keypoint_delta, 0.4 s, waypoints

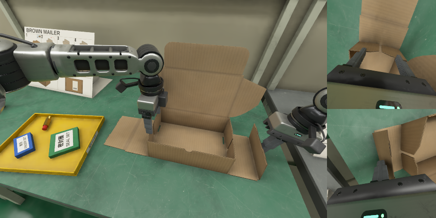R 308 389 261, -29 96 7, -93 -29 22, 0. L -34 354 349, 1 100 1, 24 -1 97, 84. Base. Head 11 41. Camera 444, 0 66 75, 100 0 0

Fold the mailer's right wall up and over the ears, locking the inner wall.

R448456513498500500498499500 L500511500500501501498499493 B500500500
